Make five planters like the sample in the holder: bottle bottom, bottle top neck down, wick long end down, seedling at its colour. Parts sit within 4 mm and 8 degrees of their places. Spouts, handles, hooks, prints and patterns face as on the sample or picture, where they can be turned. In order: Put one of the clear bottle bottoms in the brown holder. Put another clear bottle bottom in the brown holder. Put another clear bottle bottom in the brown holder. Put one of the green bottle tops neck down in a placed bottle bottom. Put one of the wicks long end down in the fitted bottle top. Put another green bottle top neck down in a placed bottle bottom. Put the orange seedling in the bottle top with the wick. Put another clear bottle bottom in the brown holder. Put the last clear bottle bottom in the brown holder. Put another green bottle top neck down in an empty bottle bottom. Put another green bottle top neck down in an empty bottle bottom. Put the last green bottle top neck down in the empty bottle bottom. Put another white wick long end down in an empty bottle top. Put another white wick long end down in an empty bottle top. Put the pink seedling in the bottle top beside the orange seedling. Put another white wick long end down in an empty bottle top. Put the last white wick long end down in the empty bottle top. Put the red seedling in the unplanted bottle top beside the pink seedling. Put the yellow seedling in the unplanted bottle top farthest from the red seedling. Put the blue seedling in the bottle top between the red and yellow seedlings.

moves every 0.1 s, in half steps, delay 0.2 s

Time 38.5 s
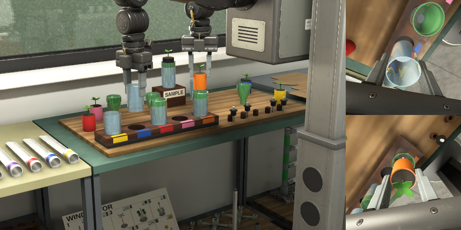C516 R520583646500600500599500489042e564486679 L470591615500600500575500434048e435492575

hold
L500506500
hold
hold
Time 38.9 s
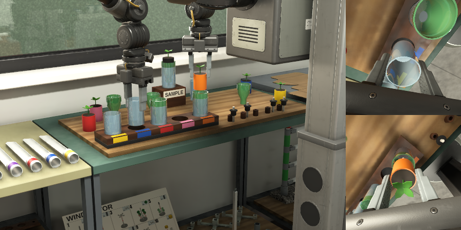C516 R520583646500600500599500489042e564486679 L470600613500600500575500434048e434498576

hold
hold
R503510501 L500506500
R503522501 L501514502
R501538502 L503524501
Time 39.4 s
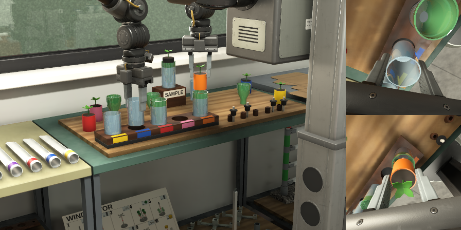C516 R520583646500600500599500489042e564486679 L470600614500600500575500434048e434498576

R500544500 L502530499
R500542500 L499530498
R502532499 L500522500
R500518500 L502512499
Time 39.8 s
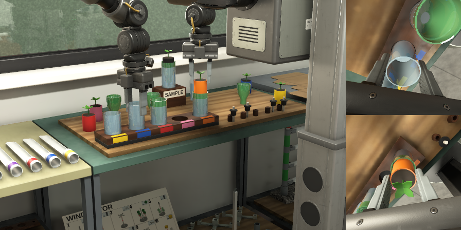C516 R520589647500600500599500489042e563491679 L470604614500600500575500434048e435502577

R502510499500500500510 L502506499500500500514
hold
hold
R500500500
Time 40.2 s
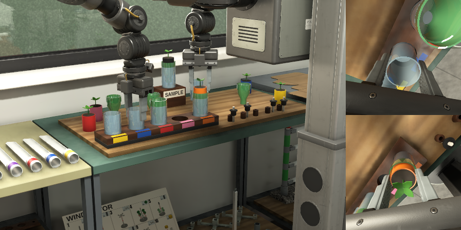C516 R520594647500600500599500489042e563495679 L470608614500600500575500434048e435504577

hold
hold
R501486502 L501488502
R500470500e504472498 L501472502
R500448500501500502500e508456499 L501448502
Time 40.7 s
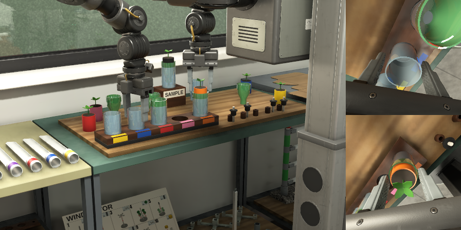C516 R521594647500600500599500489052e563495679 L470608614500600500575500434062e435504577

R503436501e513450501 L499432503501500502500
R510440518e525454513 L490434522
R517458541e534466523 L478448546
R525484570498502501500 L467470575e516474532
